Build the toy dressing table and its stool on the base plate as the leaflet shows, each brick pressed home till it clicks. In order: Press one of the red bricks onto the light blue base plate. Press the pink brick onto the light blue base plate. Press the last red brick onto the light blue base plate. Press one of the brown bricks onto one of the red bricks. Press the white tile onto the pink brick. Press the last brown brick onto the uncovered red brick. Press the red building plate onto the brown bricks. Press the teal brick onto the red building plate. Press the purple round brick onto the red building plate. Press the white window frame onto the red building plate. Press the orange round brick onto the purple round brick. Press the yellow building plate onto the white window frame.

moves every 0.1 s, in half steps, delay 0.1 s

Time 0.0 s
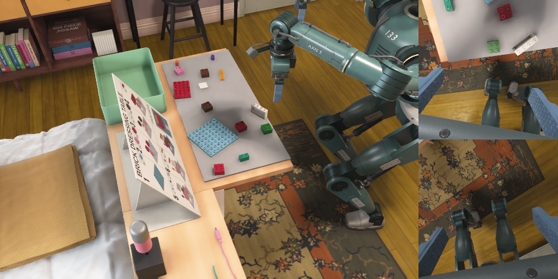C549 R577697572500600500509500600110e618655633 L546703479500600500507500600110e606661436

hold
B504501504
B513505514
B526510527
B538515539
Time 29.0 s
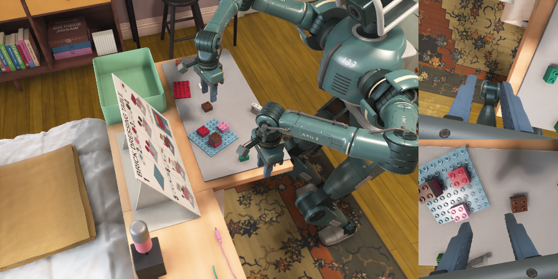C549 R492727503500600500451500587043e525673571 L533731420500600500467500594031e600671388

R487534598502520501500e512508582
R488540596501518498500
R487544593501518498500
R488548592500518500500
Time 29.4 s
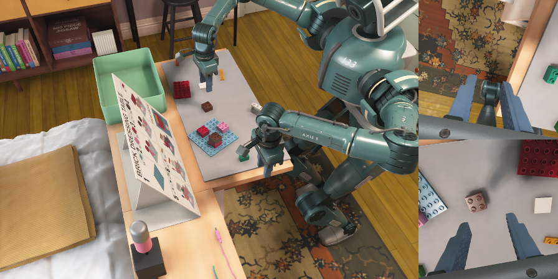C549 R489735524500600500464500593046e528676589 L532731420500600500467500594031e600671388

R489546586500516500500
R490544577500514500500
R491540561500510500500e517514539
R493532546500506500500
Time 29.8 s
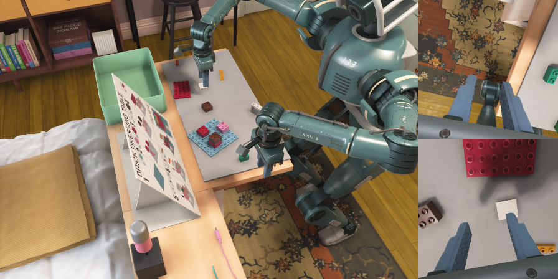C549 R487745541500600500474500597046e532681601 L532731420500600500467500594031e600671388

R494520531
R498514517502502501500
hold
R500502500
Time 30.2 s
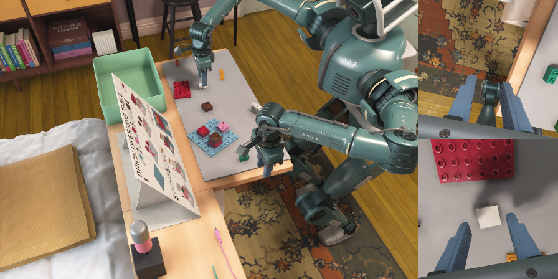C549 R487748545499600501476499597046e533682604 L532731420500600500467500594031e600671388

R500500500
hold
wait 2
R500512500
R500524500
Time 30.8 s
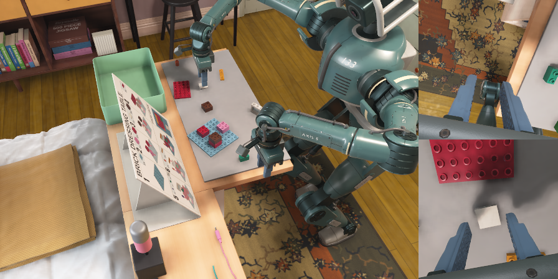C549 R487749545499600501476499597046e533683604 L533731420500600500467500594031e600671388

R502530501
R500526500
R500518500
R500512500
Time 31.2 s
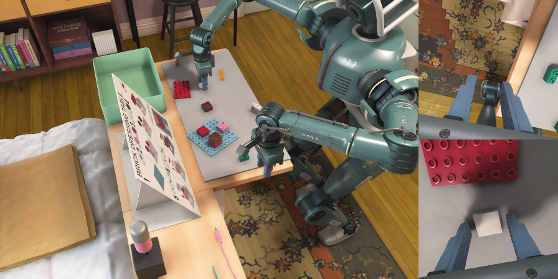C549 R487754545499600501476499597046e532685603 L532731420500600500467500594031e600671388

hold
hold
R500500500498500499460
R500500500498500499460
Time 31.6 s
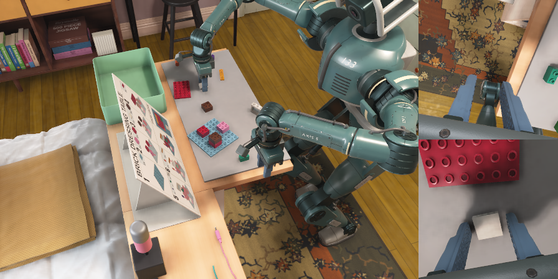C549 R487755545500600500476500597042e532685603 L533731420500600500467500594031e600671388

R500500500500500500460
R501500498500500500467
hold
hold
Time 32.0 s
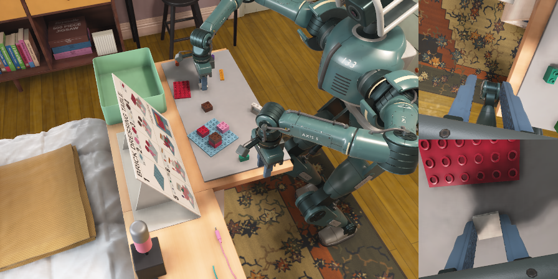C549 R487755545500600500476500597030e532685603 L533731420500600500467500594031e600671388

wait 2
R500488496
R503476486
R510468465500494500500
R517466445500490500500
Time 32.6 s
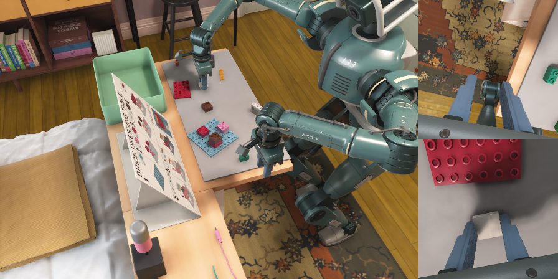C549 R487752543500600500475500597030e532684602 L533731420500600500467500594031e600671388

R522468423502484501500
R526474407500480500500e476476436
R530480400500478500500
R530484400500476500500
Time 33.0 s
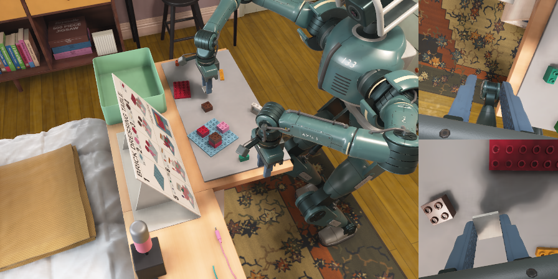C549 R492745526499600500463499593030e527679589 L532731420500600500467500594031e600671388

R531490398498474499500
R528494399498476499500
R526496403500478500500
R527500410500478500500e493494421
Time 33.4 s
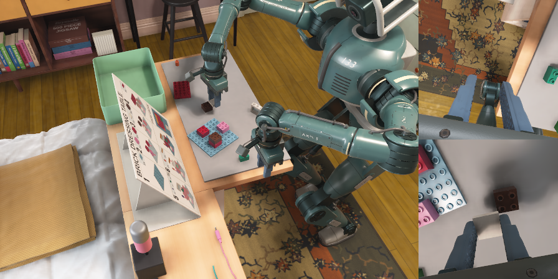C549 R499743504500600500447500585030e523679571 L532731420500600500467500594031e600671388

R523504421498482499500
R517508436497486501500
R512512457
R507514474500496500500
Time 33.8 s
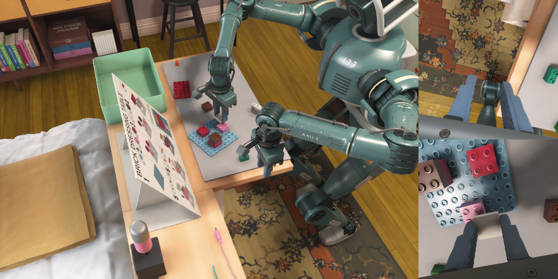C549 R503744487500600500436500577030e522679559 L532731420500600500467500594031e600671388

R504514489
R500514496
R499512502
R499510502
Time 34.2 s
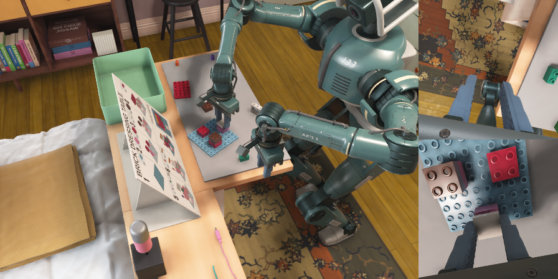C549 R504747485500600500436500577030e522681557 L533731420500600500467500594031e600671388

hold
hold
R500510500
R500516500
R500520500
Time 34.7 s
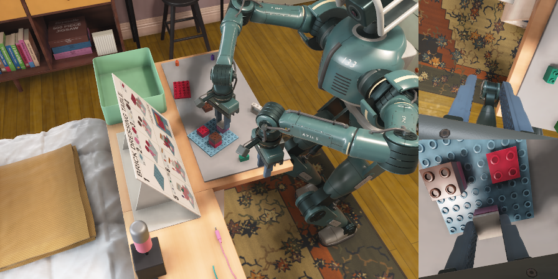C549 R504748485500600500436500577030e522681557 L533731420500600500467500594031e600671388

R500524500
hold
hold
hold
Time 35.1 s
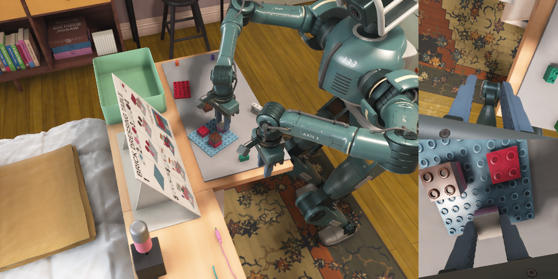C549 R504749485500600500436500577030e522682557 L533731420500600500467500594031e600671388

R499512502
R499504502500500500510
R499502502
hold
R500498500
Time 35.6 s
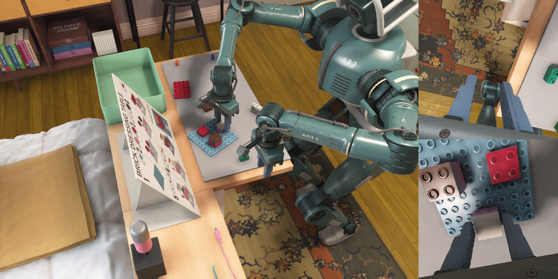C549 R504749485500600500436500577040e522682557 L532731420500600500467500594031e600671388

R500496500
R499488502
R498476508
R489470524500504500500
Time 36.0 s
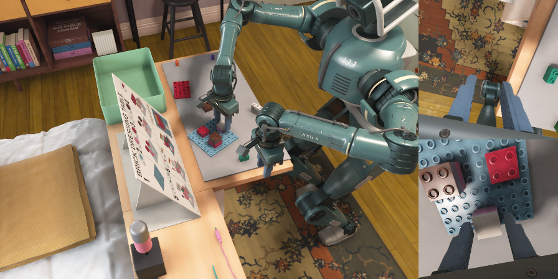C549 R504747486500600500436500577040e522681558 L532731420500600500467500594031e600671388

R480468541500508500505
R468480562500512500500
R463494576500514500500e505492562
R461506579502516501500
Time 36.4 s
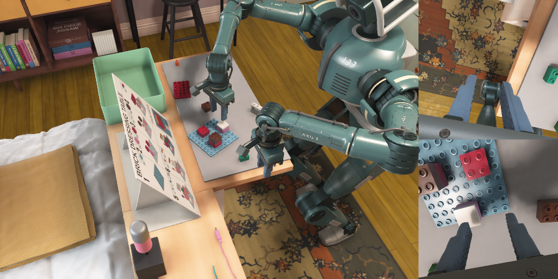C549 R499742496500600500441500581045e523678569 L533731420500600500467500594031e600671388

R465512572502516501500
R472518560500512500500
R479518543500508500500
R487514527500506500500
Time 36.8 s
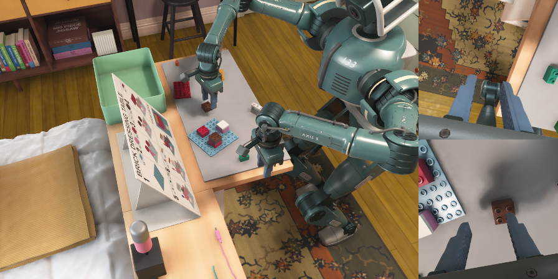C549 R492745511500600500449500586045e524680579 L532731420500600500467500594031e600671388

R492510514
R496504507
hold
R500500500
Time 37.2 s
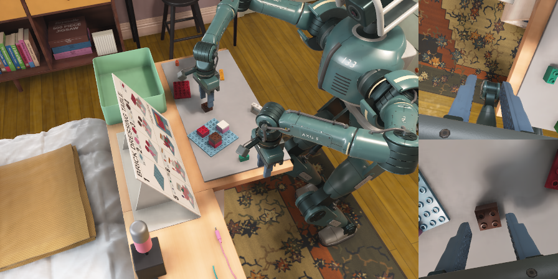C549 R490746514499600500451500587045e524681580 L532731420500600500467500594031e600671388

hold
R501502498
R501514498
R500526500
R500532500
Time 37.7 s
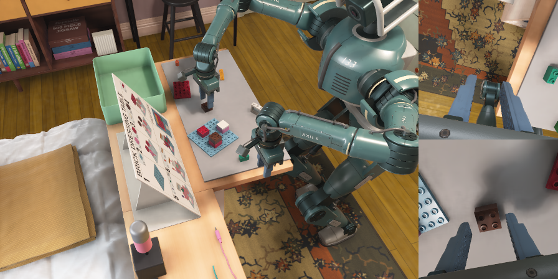C549 R490749514499600500451500587045e523682580 L533731420500600500467500594031e600671388

R500528500500502500460
R500518500500500500460
R500510500500500500460
hold
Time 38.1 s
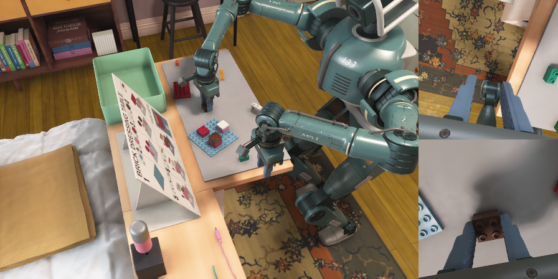C549 R490753514499600500451500587031e523684580 L533731420500600500467500594031e600671388

hold
R498492495
R498480487
R498468471500496500500
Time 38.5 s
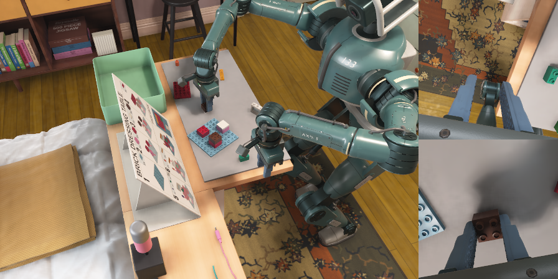C549 R490751512500600500451500587030e523683579 L532731420500600500467500594031e600671388

R496462454500492500500
R493462434500488500500e495484435
R492466420500486500500e497482418
R490472415500484500500e500492413
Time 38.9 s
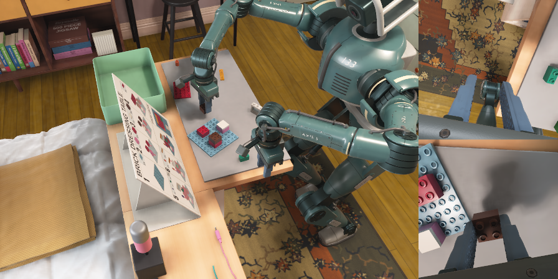C549 R489743499500600500445500583030e522680566 L532731420500600500467500594031e600671388

R491480417499484502500
R492494427499486502500
R495504443499490502500
R495514463500494500500
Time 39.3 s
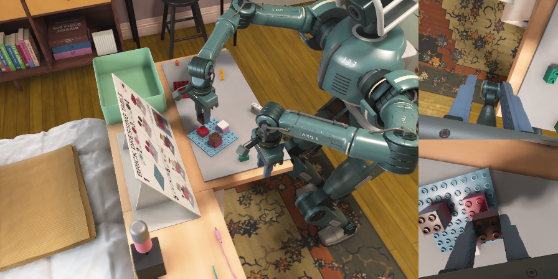C549 R487741484500600500436500577030e523682550 L533731420500600500467500594031e600671388

R496518482
R498518495
R501514498
R500512500
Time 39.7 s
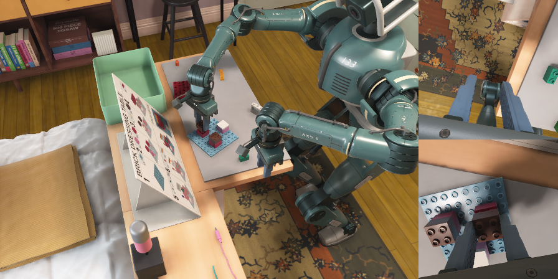C549 R487745481500600500436500577030e523684547 L532731420500600500467500594031e600671388

R500508500
R500504500
R500502500
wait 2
R500508500
R500514500
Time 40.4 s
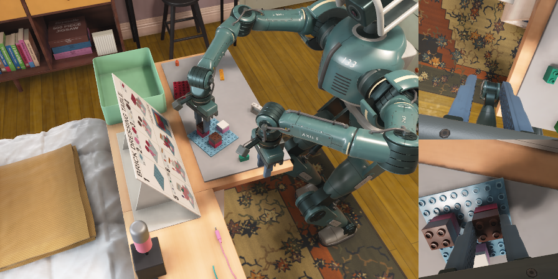C549 R487746481500600500436500576030e523685547 L533731420500600500467500594031e600671388

R500520500
R500524500
R500522500
hold
hold
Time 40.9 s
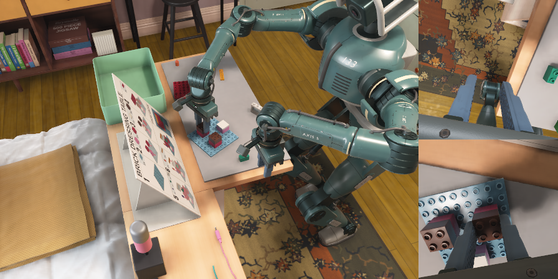C549 R487747481500600500436500577030e523685547 L533731420500600500467500594031e600671388

R500510500
R500502500500498500510
hold
R500500500
hold
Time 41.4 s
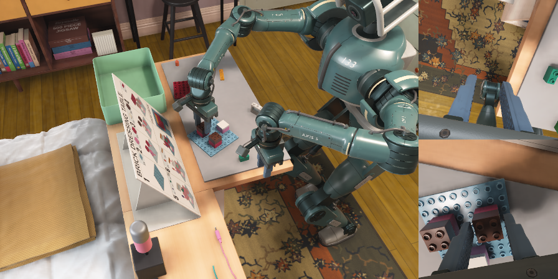C549 R487747481500600500435500576040e523685547 L533731420500600500467500594031e600671388

R500496500
R500486500
R499472502
R497452505
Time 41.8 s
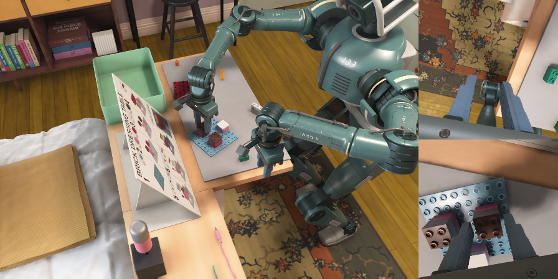C549 R487744481500600500435500576040e523684547 L532731420500600500467500594031e600671388

R495434513500502500509
R489422528500506500500
R482422549500512500529
R475444571500520500500
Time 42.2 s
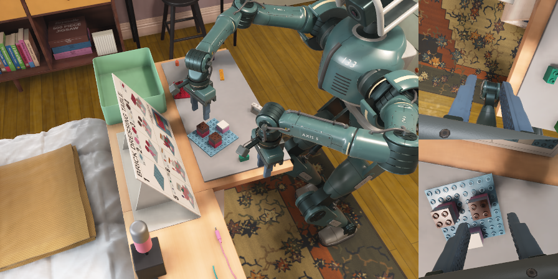C549 R485728487499600500439500579058e524677552 L533731420500600500467500594031e600671388

R471470587501526498534e501480564
R466498595501528498500e500492571
R466518595500530500530e499504572
R467534594500530500500
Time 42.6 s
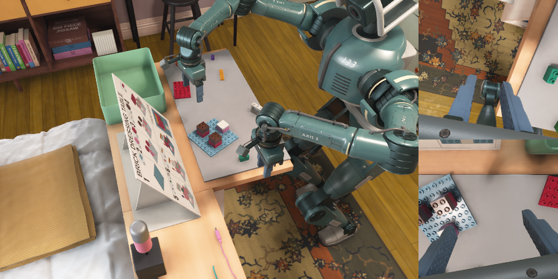C549 R478726507500600500456500590094e524675566 L533731420500600500467500594031e600671388

R468540592500530500516
R471548587501528498500
R470552584503526499500
R472552576502524501500
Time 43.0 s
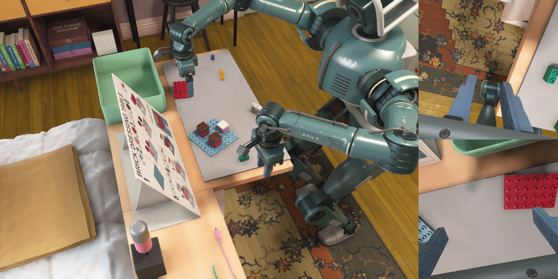C549 R471736526500600500476500597110e524680579 L532731420500600500467500594031e600671388

R476552569500522500500
R481544556500516500500
R486536542500510500500
R491524525499506502500
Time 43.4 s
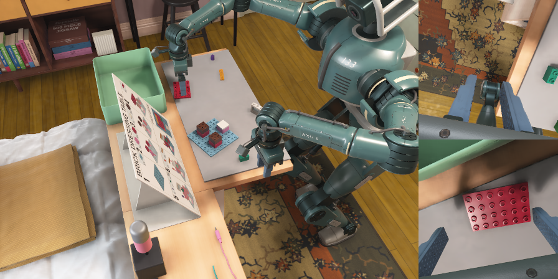C549 R467746539500600500489500599110e524685586 L532731420500600500467500594031e600671388

R494516515
R497508505
R499502502
hold
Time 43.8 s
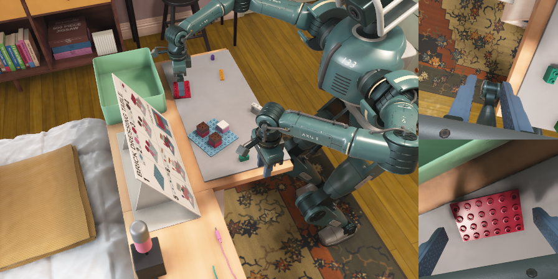C549 R466748541500600500490500599110e525686587 L533731420500600500467500594031e600671388

hold
hold
R501512498e497496494
R501524498e497502496
R500528500
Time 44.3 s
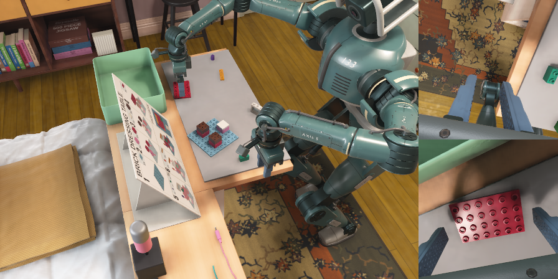C549 R466750540500600500490500599110e524686587 L533731420500600500467500594031e600671388

R502526501
R502520501
R500512500
hold
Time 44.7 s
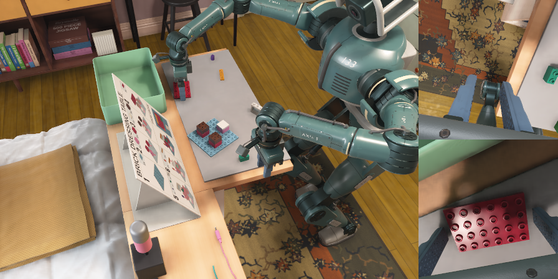C549 R466755541500600500490500599110e524688587 L533731420500600500467500594031e600671388

hold
R500500500501500498460
R500500500501500498460
R500500500500500500460
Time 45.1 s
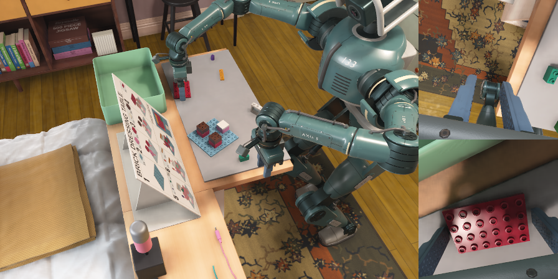C549 R466755541500600500490500599098e524688586 L533731420500600500467500594031e600671388

R500500500500500500460
R500500500500500500490
R500500500500500500490
R500500500500500500490
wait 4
R502490492
R507478483
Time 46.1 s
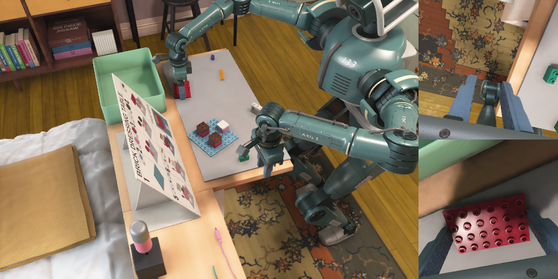C549 R466755541500600501490500599094e524688586 L532731420500600500467500594031e600671388

R515470465500494500500
R522468448500488500500
R528466429500482500500
R533464415500478500500
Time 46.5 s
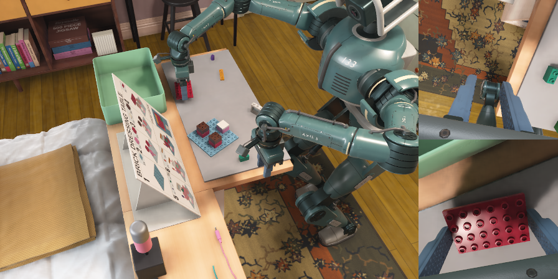C549 R470748532500600500484500599094e523684582 L533731420500600500467500594031e600671388

R537466408500476500500
R538472407500474500500
R538474407500472500500e496480436
R538476407500472500500
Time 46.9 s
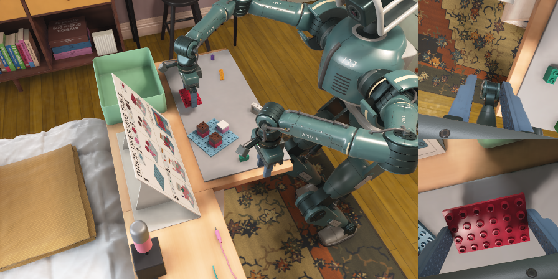C549 R478742512500600501466499594094e522681570 L532731420500600500467500594031e600671388

R537480404498472499500
R539486405498472499500
R536490410500474500500
R533494415500476500500
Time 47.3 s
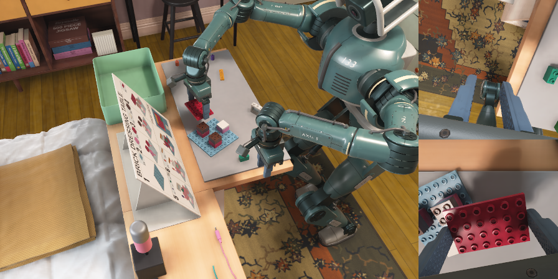C549 R486737491500600500447500585094e523680554 L532731420500600500467500594031e600671388

R529502427500480500500
R523510442500486500500
R514518462498492499500
R506520481
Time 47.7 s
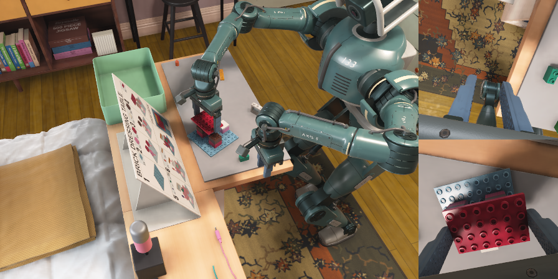C549 R492738476501600501436500577094e524682543 L533731420500600500467500594031e600671388

R501518494
R501516498
R502512501
R499508502
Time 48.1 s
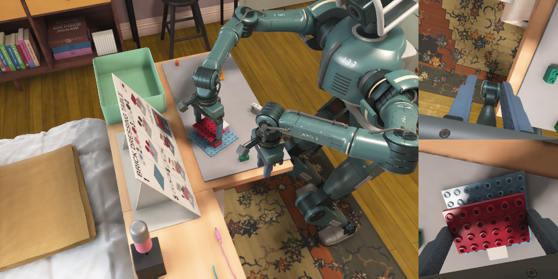C549 R492742475501600500435500576094e524684542 L533731420500600500467500594031e600671388

R499504502
hold
R500502500
hold
R500504500
R500510500
R500520500
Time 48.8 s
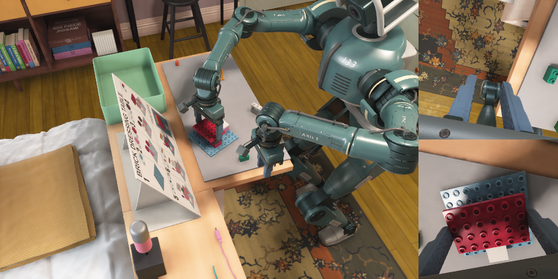C549 R492743475501600500436500576094e524684543 L533731420500600500467500594031e600671388

R500528500500500500500
R500536500
R500532500
hold
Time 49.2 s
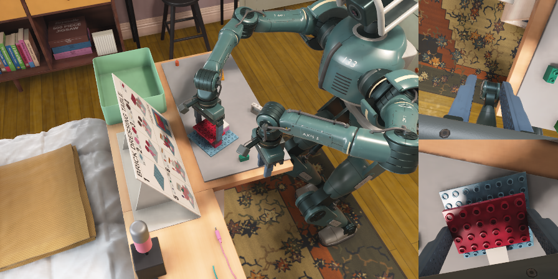C549 R492744475500600500436500576094e524684543 L533730420499600500467500594031e600671388

hold
R500516500
R500504500501500498510
R500500500
hold
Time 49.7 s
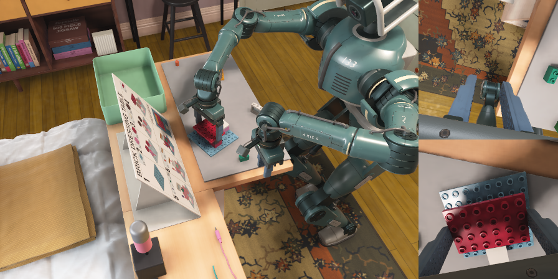C549 R492744475501600501435500576102e524685542 L532731420500600500467500594031e600671388

hold
R500496500 L499500502
R499486502 L496504511
R499472506e503480506 L492508523
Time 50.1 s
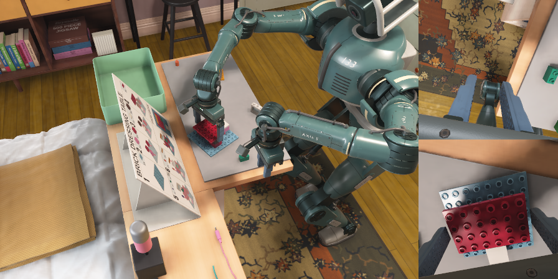C549 R492743475501600500435500576104e524684543 L532731421500600500467500594031e599671388

R501458523500500500497e501468523 L486516538
R502450542500504500500 L480524553
R504454568500508500488 L474532568e448496533
R504464591500512500476 L471540578e441498541
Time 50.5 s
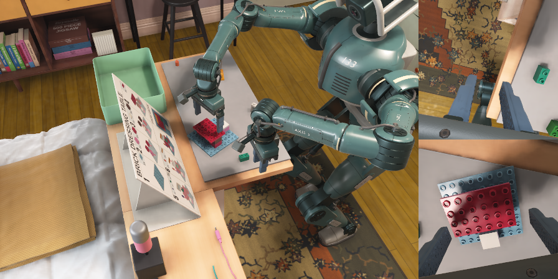C549 R492734482500600500437500578097e524677552 L529735430500600500467500594031e591670393

R504478605500518500500 L472540576e443502542
R506490606501520498480 L476536569
R506498606501520498500 L479532555
R505504608501518498483 L484526541
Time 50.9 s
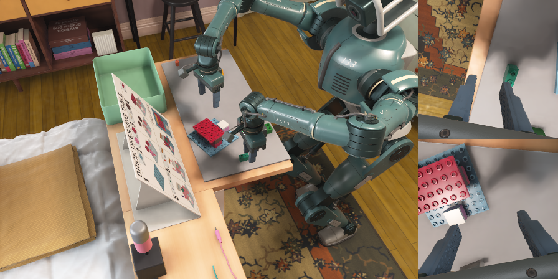C549 R493730504500600500447500585064e525674575 L523743446500600500467500594031e579671401

R505508608501520498500 L489520528
R506510606502520501486e529504592 L494512515
R506514606502520501500e535506590 L497506505
R504516605501520498491e536514584
